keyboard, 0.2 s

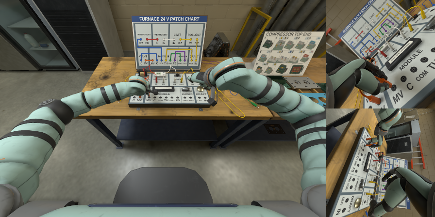R 163 340 376, 36 83 43, -76 -1 65, 36, tips 13 6 95, 13 73 95, 5 36 63. L -92 487 472, 5 99 13, 0 13 -99, 6, tips 13 -28 104, 20 -45 106, 6 -47 105. Base. Head 0 49. Camera 571, 0 81 58, 100 0 0

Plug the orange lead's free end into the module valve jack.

R> x1 L> d1 f6 x6
